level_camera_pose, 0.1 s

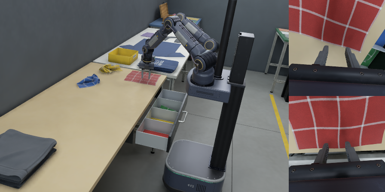R 89 788 2263, 0 100 0, -97 0 24, 41. L 74 775 2030, 0 100 0, 100 0 -4, 42. Base. Camera 1633, 3 42 91, 100 -8 0
R522697816500600500403500524041 L518694758500600500600500496042 B500500500

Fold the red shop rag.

R522700816500600500403500524041 L513698761500600499599499485042
